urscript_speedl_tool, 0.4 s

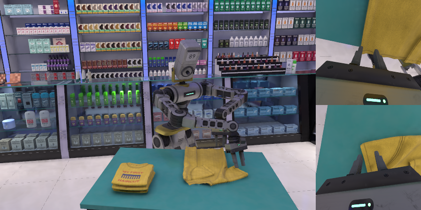R 417 626 1159, 16 94 -30, -90 1 -43, 36. L 383 629 1438, 1 100 0, -99 0 14, 32. Base. Camera 679, -1 24 97, 100 3 0

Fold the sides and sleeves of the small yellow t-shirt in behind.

speedl(in_tool([-0.006, -0.008, 0.027, -0.02, 0.00, -0.04]), a=5) # right
rq_move(172) # right
speedl(in_tool([0.001, -0.006, 0.019, -0.01, 0.01, 0.00]), a=5) # left
rq_move(180) # left
set_base([0.000, 0.000, 0.000])
